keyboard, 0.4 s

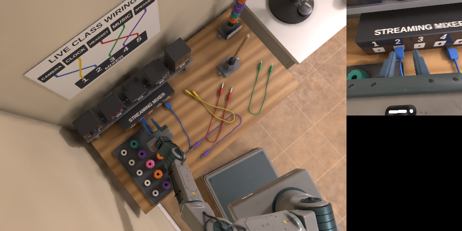R -101 1152 136, -49 56 67, 80 -2 60, 34. Camera 1206, 0 99 15, 100 0 0

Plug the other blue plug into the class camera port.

> d77 r18 w30 k4 e6 l2
